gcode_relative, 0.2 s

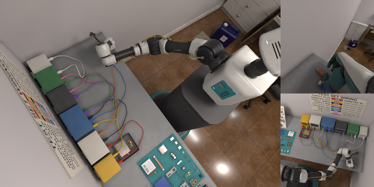R 255 -706 28, 6 -42 -91, -99 -14 0, 9, tips 17 30 106, 18 64 108, 6 44 74, -10 40 66, -22 39 60. Base. Camera 665 -156 1118, -33 -11 -94, -74 64 18

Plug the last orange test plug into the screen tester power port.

G91 G1 X-0.7 Y-0.1 Z-1.0 A0.0 B0.0 C0.0 S9.4
